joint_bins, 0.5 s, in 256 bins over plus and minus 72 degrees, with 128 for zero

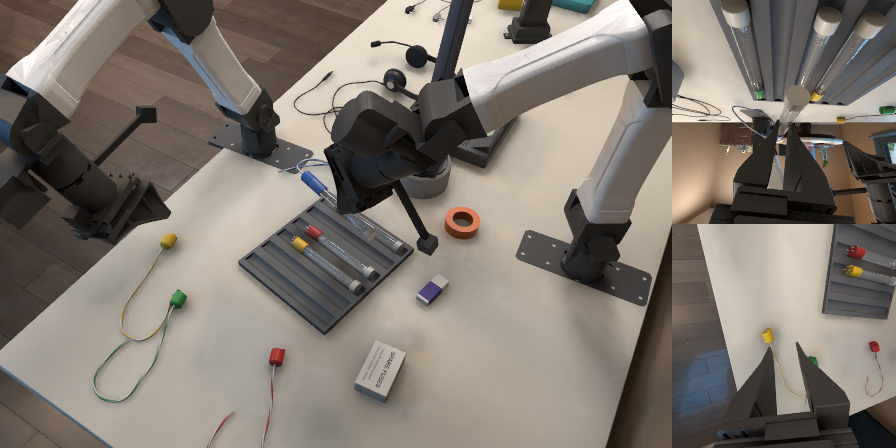R joints -7 25 86 85 74 -13, 337 -294 92, -23 31 -92, -3 94 33, 31. L joints 61 -1 120 26 63 -42, 194 -49 86, -15 -67 -73, 94 -33 11, 13. Camera 722 209 724, -58 -30 -75, -47 88 0

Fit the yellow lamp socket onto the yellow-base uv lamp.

129 139 125 131 134 123 105 129 132 123 144 136 135 11
